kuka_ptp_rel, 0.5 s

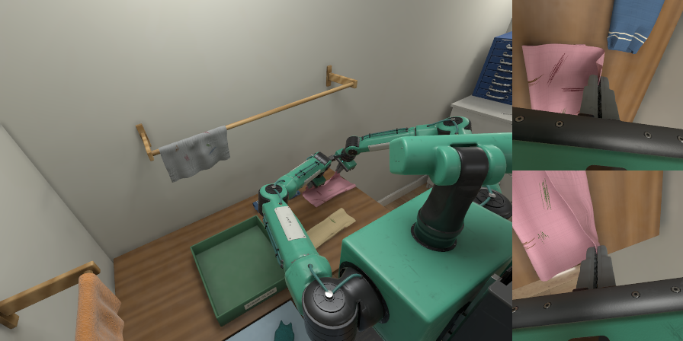R joints 97 52 -115 90 78 -53 -45, 705 -364 863, 39 1 -92, 92 0 39, 2. L joints 85 -10 -100 57 69 -72 -17, 699 -172 860, 38 0 -92, 92 0 38, 2. Torso joints 599. Base. Camera -105 431 1730, 74 -30 -60, -46 -88 -13

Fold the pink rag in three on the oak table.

R: PTP_REL {A1 -0.65, A2 6.11, A3 -0.75, A4 10.70, A5 -15.73, A6 4.06, A7 12.09}
R: GRIP(2.9)
L: PTP_REL {A1 1.99, A2 2.09, A3 -4.66, A4 12.29, A5 -8.55, A6 0.43, A7 13.93}
L: GRIP(2.9)
SET_torso({t1 -4.4})
